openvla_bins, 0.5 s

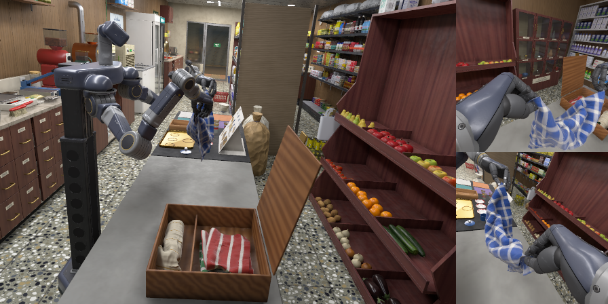R -128 -170 1373, -16 72 68, 70 -40 59, 0, tips 16 37 125, 21 50 125, 4 47 126, -12 47 122, -27 51 109. L -104 -306 1658, 1 87 -48, -96 15 25, 0, tips 15 -42 124, 24 -51 126, 3 -48 126, -12 -47 122, -28 -49 109. Base. Camera 745, 8 -94 -33

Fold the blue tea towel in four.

128 128 128 129 128 129 0 128 128 128 128 128 128 128 128 128 128 128 128 128 128 128 128 129 127 128 128 128 0 128 128 128 128 128 128 128 128 128 128 128 128 128 128 128 128 128 128
